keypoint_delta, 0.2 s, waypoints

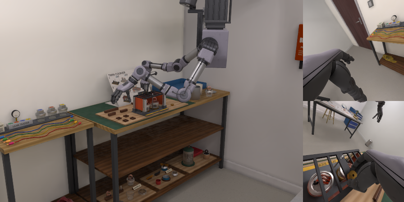R -41 715 2770, 0 100 0, -18 0 -98, 22, tips 14 27 124, 22 63 125, 5 64 125, -11 40 59, -27 38 55. L -194 570 1977, -11 99 4, 91 9 41, 96, tips 15 12 123, 26 -105 124, 5 -106 125, -16 -106 122, -40 -102 103. Base. Camera 897, 0 28 96, 100 0 0

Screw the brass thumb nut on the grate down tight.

R499500499504500484496500517t506541481i498478491m500480490r500501498l500501499 L500500500t500500500
